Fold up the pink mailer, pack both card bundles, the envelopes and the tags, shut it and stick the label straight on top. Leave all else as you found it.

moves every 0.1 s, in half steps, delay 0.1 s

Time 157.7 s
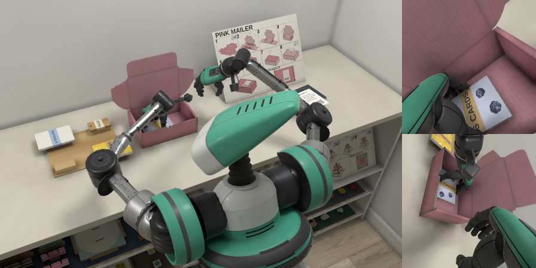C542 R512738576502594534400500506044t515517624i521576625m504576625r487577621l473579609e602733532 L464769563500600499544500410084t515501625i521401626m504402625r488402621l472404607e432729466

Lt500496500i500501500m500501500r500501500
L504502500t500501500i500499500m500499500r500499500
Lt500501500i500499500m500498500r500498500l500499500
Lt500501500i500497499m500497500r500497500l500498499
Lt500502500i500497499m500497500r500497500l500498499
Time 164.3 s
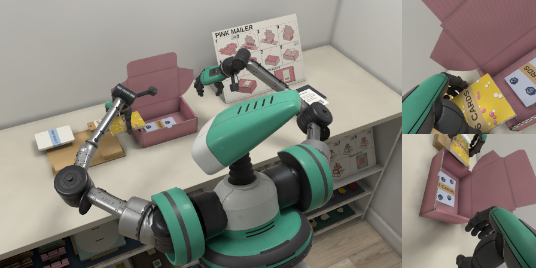C542 R512738576502594534400500506044t515517624i521576625m504576625r487577621l473579609e602733532 L436747545500600499544499410084t516503625i521404626m504404625r487404621l472407608e417723446

L592496555e549484568
L595504552e552486563
L589512548e551494557
L565538538
L541564526
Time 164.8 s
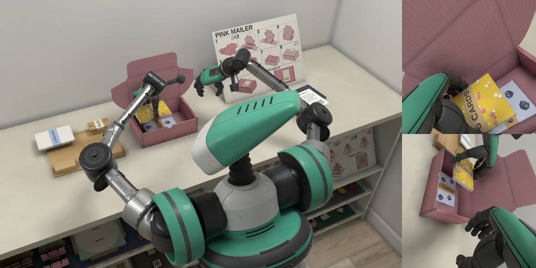C542 R512738576502594534400500506044t515517624i521576625m504576625r487577621l473579609e602733532 L459747560500600499543499410084t516503625i521404626m504404625r487404621l472407608e431720465

L520578511
L506574504
L500556500
L500540500t499491501i500506500m500502500
L501520497t500497500i500502500m500501500r500501500
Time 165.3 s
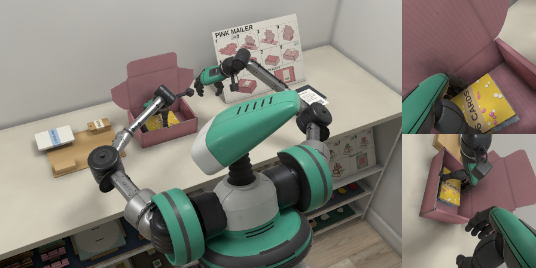C542 R512738576502594534400500506044t515517624i521576625m504576625r487577621l473579609e602733532 L465764564500600499543500410084t516503625i521404626m504404625r487404621l472407608e433728468

Lt500501500i500499500m500499500r500499500e499496498
L500498500t500501500i500498500m500498500r500498500
Lt500501500i500498500m500498500r500498500l500498499
Lt500502500i500498501m500497500r500497500l500497499
Lm500497500r500497500l500496498
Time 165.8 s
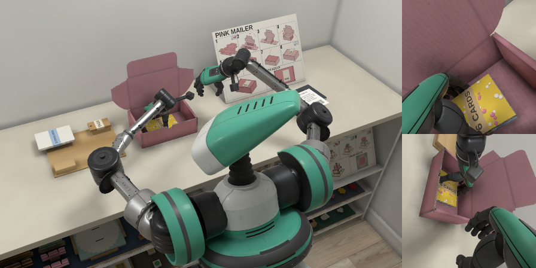C542 R512738576502594534400500506044t515517624i521576625m504576625r487577621l473579609e602733532 L465767564500600500543500410088t516506625i521402626m504402625r487403621l473407608e433728467

Lt500502500i500497500m500495500r500494500l499493497
Lt499501500i500497499l500493497
Lt499501500l499493497
L499492498t499501500l500496498
L501462497i500497499
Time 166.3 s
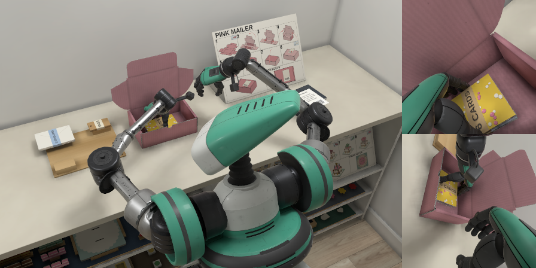C542 R512738576502594534400500506044t515517624i521576625m504576625r487577621l473579609e602733532 L465767564500600500543500410095t515509624i521400626m504397625r487396621l473400605e433728468

L500426494
L490406487i500496499
L476410478t500503499i500494498m500497500r500497500l500498499e487460484
L451434466t500508496i500490495m500492497r500492497l500496498e473468470
L429460458t500510495i500490495m500491496r500491496l499492494
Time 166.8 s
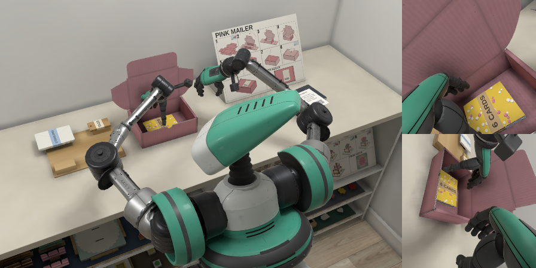C542 R512738576502594534400500506044t515517624i521576625m504576625r487577621l473579609e602733532 L463750561500600500543500410096t515510624i521398625m504396625r487395621l472397603e432721466

L413480456
L405494452i500493496l499494496
L405498452i500494497l500498498
L405496452l500497497e460504434
L404496451l500499499
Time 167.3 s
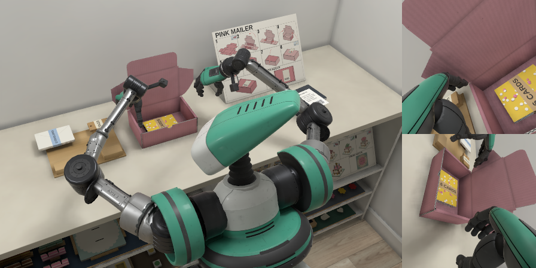C542 R512738576502594534400500506044t515517624i521576625m504576625r487577621l473579609e602733532 L440744549500600500543500410096t515519619i521391623m504387622r487386617l472390599e420722451

L402496451
L404498455
L404498459
L403500468
L401504480e492500475
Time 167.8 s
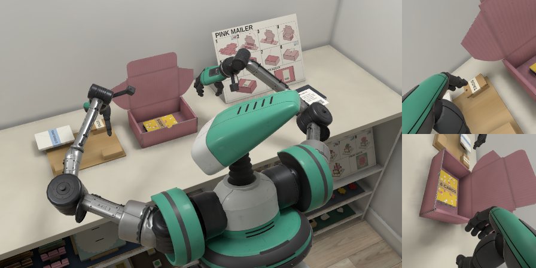C542 R512738576502594534400500506044t515517624i521576625m504576625r487577621l473579609e602733532 L415744537500600500543500410096t515520619i521391623m504387622r487386617l472389598e413724436

L399508491500498500500e497498493
L399508500e501500508
L399510511e506498521
L396512516
L396512521
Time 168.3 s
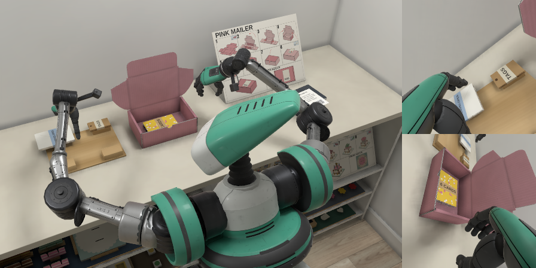C542 R512738576502594534400500506044t515517624i521576625m504576625r487577621l473579609e602733532 L388746535501600500544500410096t515520619i521391623m504387622r487386617l472389598e413724435

L403510522
L441506513
hold
L498498501
hold
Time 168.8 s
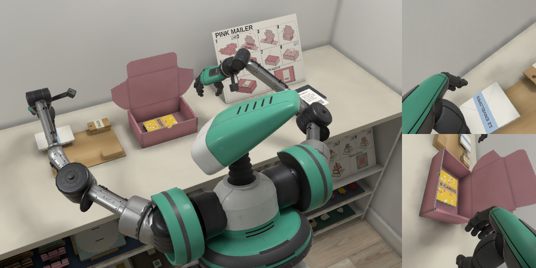C542 R512738577502594534400500506044t515517624i521576625m504576625r487577621l473579609e602733532 L369748539501600500544500410096t515520619i521390623m504387622r487386617l472389598e417722446

hold
hold
hold
L502498499
L503498501
hold
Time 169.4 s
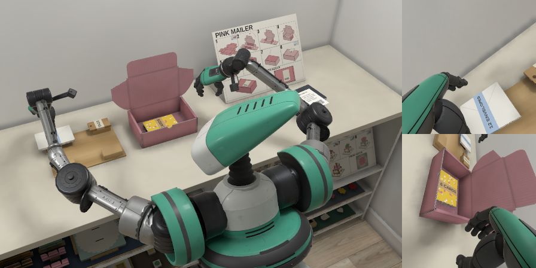C542 R512738576502594534400500506044t515517624i521576625m504576625r487577621l473579609e602733532 L369748539500600500544500410096t515520619i521390623m504387622r487386617l472389598e417722446

hold
hold
L499526503
L495552504t500497502i501500500m500503502r500502501l500502502
L493560505t500497501i500502500m500501500r500503502
L495550504t500493502i500503500m500502500
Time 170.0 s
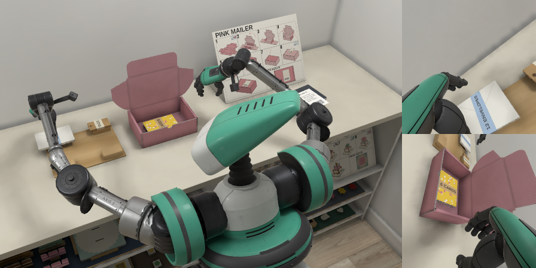C542 R512738576502594534400500506044t515517624i521576625m504576625r487577621l473579609e602733532 L369754540500600500544500410096t515519619i521391623m504388622r487387618l472390598e417725446

L500542500t500499501i500495498m500501501
L502534499i500494497m500501501
L500520500i501494497
hold
Li501500500
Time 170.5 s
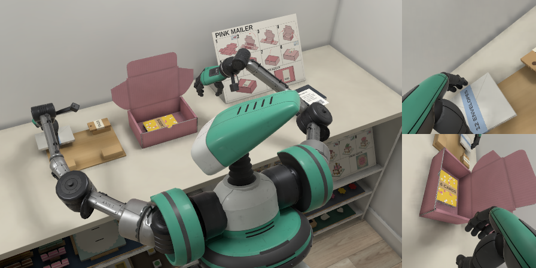C542 R512738576502594534400500506044t515517624i521576625m504576625r487577621l473579609e602733532 L368764541500600500544500410096t515516621i521390622m504390623r487389619l472391599e416729445

Lt500496502i500503502m500502502r500502501l500505504
Lt500490503i499509503m500508502r500508502l500509506
Lt500487503i499513503m500512502r500512502l500510506
Lt500489502i500511502m500512501
Lt500495500i500507500m500511500r500511500l500504502
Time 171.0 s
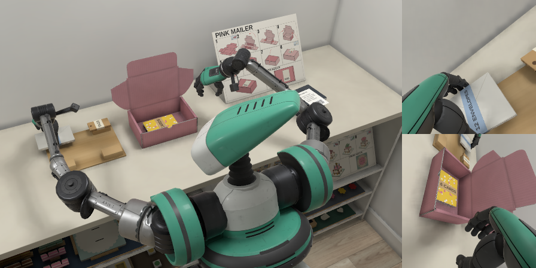C542 R512738576502594534400500506044t515517624i521576625m504576625r487577621l473579609e602733532 L368764541500600500544500410095t515508624i521399625m504397625r487397621l472400605e416730445

Lt500505499i500502501m500499500r500505500l500503501
Lt500498501i500503501m500498500r500501500
Lt500489502i500506501m500498500r500501500
L499494498t500489502m500502500r500503500
L499474498t500486503i500512500m500508500l500502501
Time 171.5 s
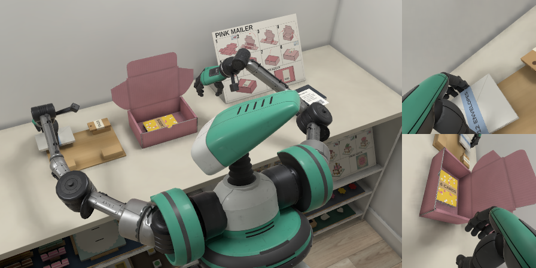C542 R512738576502594534400500506044t515517624i521576625m504576625r487577621l473579609e602733532 L368764541500600500544500410090t515508624i521404626m504401625r487403621l472405607e416730445

L502454499i500513500m500508500r501504501l500505502
L503464501t500485503r501504501l500505502
L502484499m500504500
Li500510501m500503500r500502500
hold
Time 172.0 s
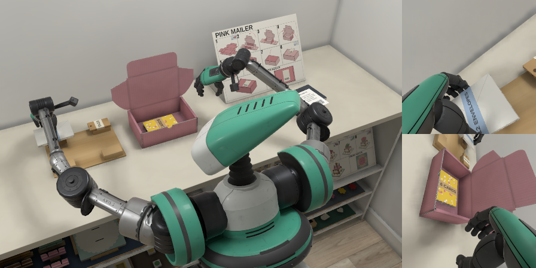C542 R512738576502594534400500506044t515517624i521576625m504576625r487577621l473579609e602733532 L368758541500600500544500410088t515509624i521406625m504405625r488406622l472410609e417727446

hold
hold
L539486490e485496467
L581474482e473496440
L602466474
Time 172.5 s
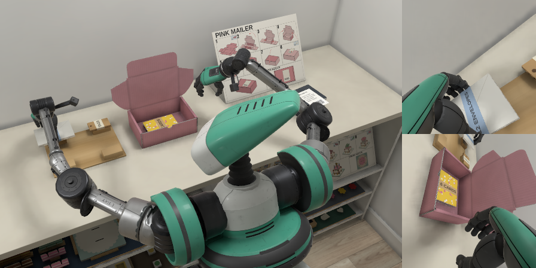C542 R512738577502594534400500506044t515517624i521576625m504576625r487577621l473579609e602733532 L371757540500600500544500410088t515509624i521406625m504405625r487405622l472410609e416727443

L602468476
L602468480
L602470486
L602472495
L600478507e505486511
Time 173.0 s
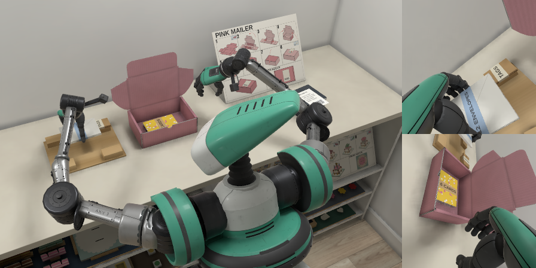C542 R512738576502594534400500506044t515517624i521576625m504576625r487577621l473579609e602733532 L398749535499600501544501410088t515509624i521406625m504405625r487405622l472410609e412726431

L599484520
L598488533
L596494541
L597496547
L596498549500502500500e530486563
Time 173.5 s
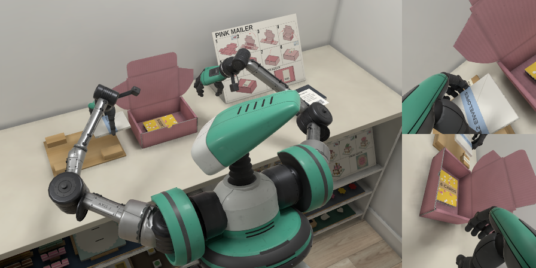C542 R512738576502594534400500506044t515517624i521576625m504576625r487577621l473579609e602733532 L423745541500600500544500410088t515509624i521406625m504405625r487405622l472410609e415723440

L596498549
L595498548
L595500548
L593504548
L589510548e555490560
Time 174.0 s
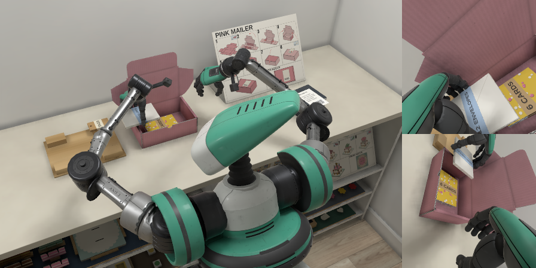C542 R512738576502594534400500506044t515517624i521576625m504576625r487577621l473579609e602733532 L449745554500600500544500410088t515509624i521406625m504405625r487405622l472410609e425721457

L572530540
L551552531
L526570517
L507568508
L501554502
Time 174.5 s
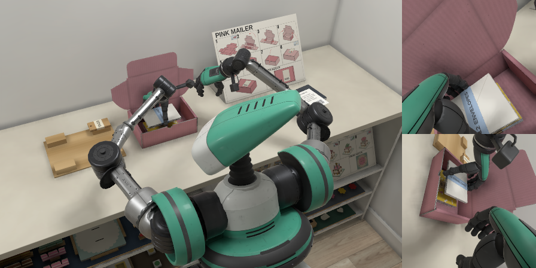C542 R512738576502594534400500506044t515517624i521576625m504576625r487577621l473579609e602733532 L465756564500600499543500410088t515509624i521406625m504405625r487405622l472410609e434723468

L499536498t500489503i499508501m500503500r500502500
L501518497t500496501i500503500m500501500r500501500
Lt501500500i500499500m500499500r500499500
Lt500501500i500498500m500498500r500498500l500498500
Lt500501500i500498500m500498500r500497500l500497499
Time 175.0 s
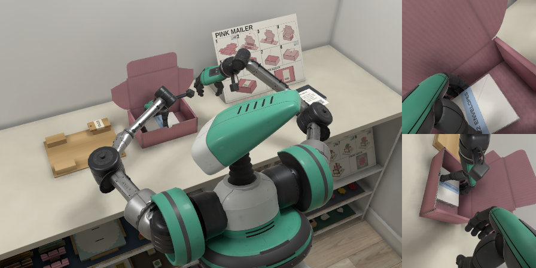C542 R512738576502594534400500506044t515517624i521576625m504576625r487577621l473579609e602733532 L465764564500600500543500410090t516510624i521405625m504405625r487405621l472410609e434728468

Lt499502499i500498500m500497500r500497500l500497499
Lt500504498i500494500m500493500r500493500l500494498
Lt500503499i500492500m500492500r500492500l499490496
Lt500500501l500490495
hold
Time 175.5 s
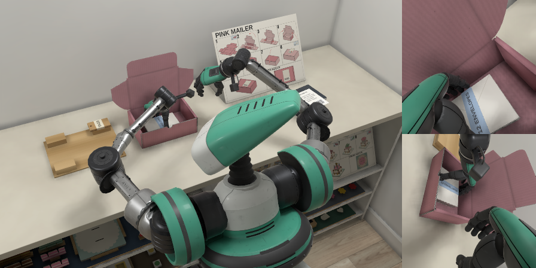C542 R512738576502594534400500506044t515517624i521576625m504576625r487577621l473579609e602733532 L465764564500600500543500410096t515514622i521397625m504397625r487397622l472404607e434728468

L500492500t500497501l500495497
L498462496l499497498e500478500
L496430491e499462498
L484414483
L470420473t500497501i500501500m500503500r500503500l499503502
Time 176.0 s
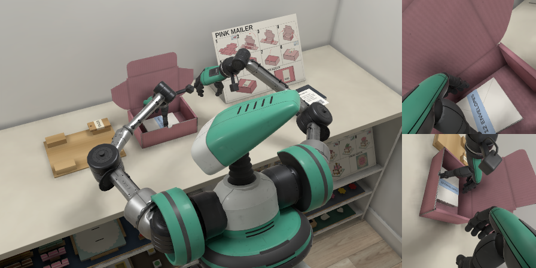C542 R512738577502594534400500506044t515517624i521576625m504576625r487577621l473579609e602733532 L465757563500600500544500410096t515511623i521397625m504395625r487395622l473399604e433724467

L447444465t500491501i500507500m500508500r500508500l500505503
L428470460t500490501i500510500m500512500r500512500
L415486457t500489500i500508499m500511500r500511500l500504502e455498447
L412492454t500498500i500498500m500501500r500505500
L409494453500498500500t500492500i500501500m500502500r500503500l500501501
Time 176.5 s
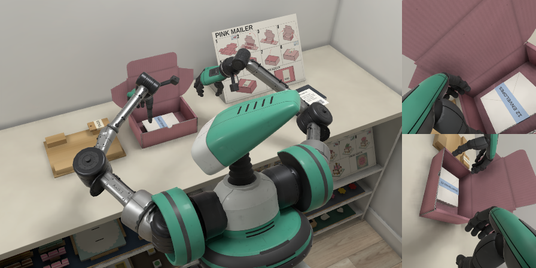C542 R512738576502594534400500506044t515517624i521576625m504576625r487577621l473579609e602733532 L450745554500600500544500410078t515500625i521408626m504406625r487407622l473406607e425720458

L410496455t500499500i500500499m500501500r500501500
L411500461t500494500i500504500m500503500
L414500470t500501500i500501500m500502500
L422502489t500498500i500502500m500501500e488500475
L429506507t500502500m500501500e496496491
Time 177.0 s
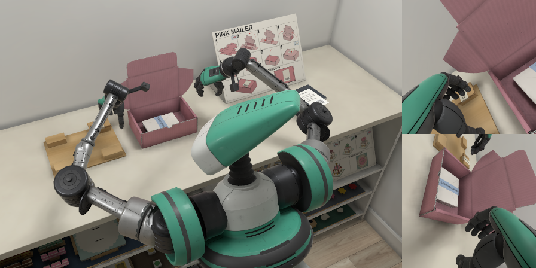C542 R512738576502594534400500506044t515517624i521576625m504576625r487577621l473579609e602733532 L426744543500600500544500410071t515495625i521409626m504409625r487409622l473407608e416723443

L437510530
L444512549
L452518567500498500500
L459518575
L475512551
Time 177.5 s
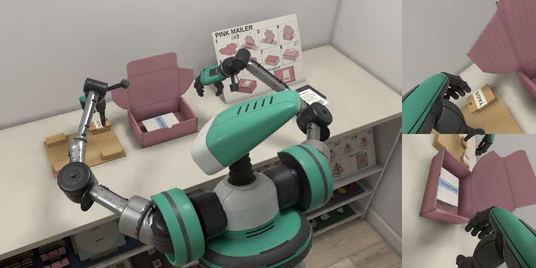C542 R512738576502594534400500506044t515517624i521576625m504576625r487577621l473579609e602733532 L410747552501600500545499411072t515496625i521410625m504409625r487409622l473407608e419723449

L493504520
hold
hold
L497526503501502502500
L496552506501504502500t500499500i500503500m500503500r500503500l500503501
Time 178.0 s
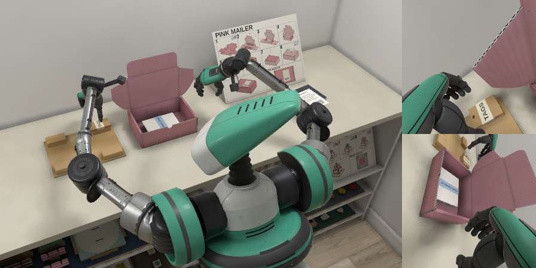C542 R512738576502594534400500506044t515517624i521576625m504576625r487577621l473579609e602733532 L406748559500600500545500411072t515496625i521410625m504410625r487409622l473407608e423723456

L495560504500504500500i500502500m500501500
L496548502t500494500i500504500m500502500
L498540501t500498500i500501500
L500534500t500497500i500503500m500502500e496508495
L500520500t500501500i500499500m500501500
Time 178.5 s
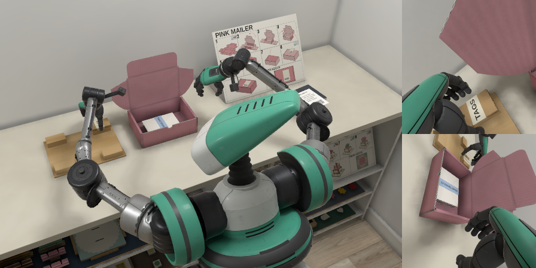C542 R512738576502594534400500506044t515517624i521576625m504576625r487577621l473579609e602733532 L405762560500600500543500410065t515493625i521414625m504412625r487412622l473410609e422729455

hold
hold
Lt500499500i500503500m500503500r500503500l500504500
Lt500493500i500509500m500508500r500508500l500510500
Lt500490500i500512500m500512500r500512500l499513500
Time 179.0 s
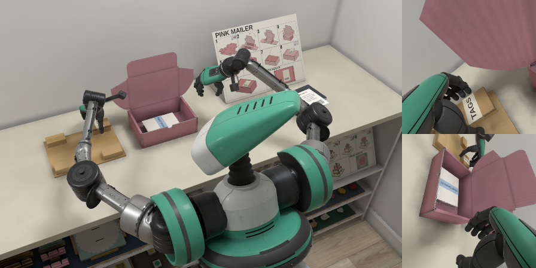C542 R512738576502594534400500506044t515517624i521576625m504576625r487577621l473579609e602733532 L405764560500600500543500410065t515493625i521413625m504413625r487412622l473412609e422729454

Lt500490500i500512500m500512500r500512500l499512500
Lt500490500i500512500m500512500r500512500l500506500
Lt500502500i501500500m500501500r500505500l500504500
Lt500495499i500501499m500499499r500501500
Lt500488498i500502499m500499499r500501500
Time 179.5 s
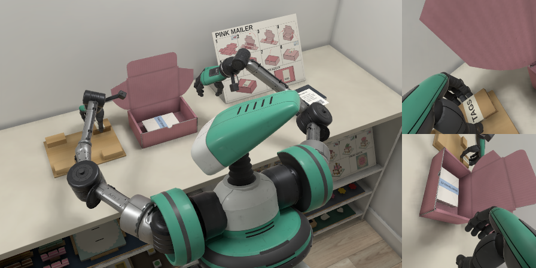C542 R512738576502594534400500506044t515517624i521576625m504576625r487577621l473579609e602733532 L405764560500600500543500410045t516487625i521427626m504427626r487428622l472427609e422729454

L501494497t500483497i499506499m500503499
L501474497t500486498
L500454500t499485498i500510499m500507499r501503499l500503500
L500462500
Ll500502500
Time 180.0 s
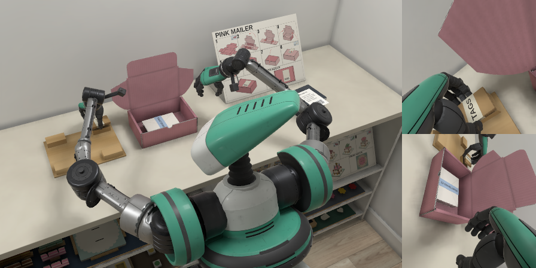C542 R512738576502594534400500506044t515517624i521576625m504576625r487577621l473579609e602733532 L405759560500600500543500410043t516484624i521425625m504426625r487427622l472429609e422727455

Lm500505499
hold
hold
hold
R502478495496514506500t500495500i500506500m500506500r500506500l500504500 L518480465
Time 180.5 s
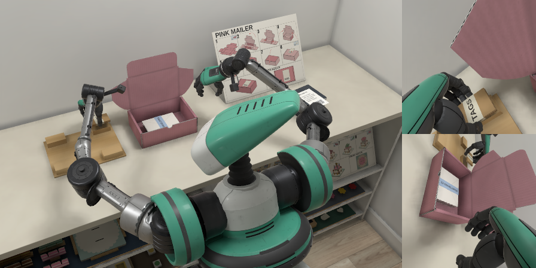C542 R512738576502594534400500506044t515517624i521576625m504576625r487577621l473579609e602733532 L405758560500600500543500410043t516485625i521427626m504427626r488427622l472431609e422727455

R503458490493526514500t500489500i500511500m500512500r500511500l500511500 L534462430
R505446485492532516500t500485500i500515500m500516500r500516500l500512500 L541452414
R505450485492532516500t500483500i500514500m500517500r500515500l500512497 L543456420e472486436
R504450488492532516500t501485500i500517499m500517500r500514500l500511495 L552464442
R504452490492530516500t501486499i500514499m500513500r500513500l499512495 L563472468
